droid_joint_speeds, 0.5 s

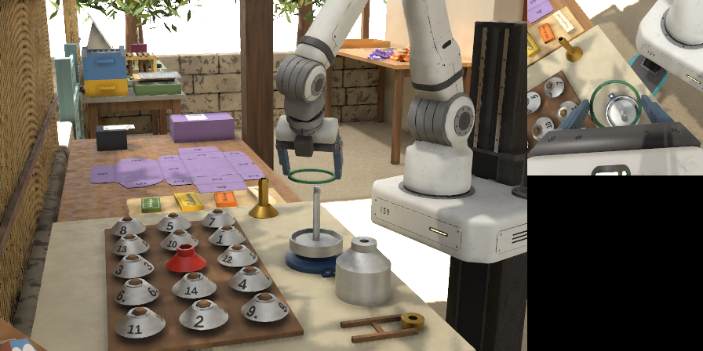R joints -6 15 125 -19 66 -24, 380 -33 172, -37 -33 -87, -66 75 -1, 94. Torso joints 509. Camera 1128 961 511, -52 -81 -27, -84 54 -1

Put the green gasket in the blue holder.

[-0.10, 0.18, 0.00, 0.03, -0.16, 0.12, 0.24, 0.000]
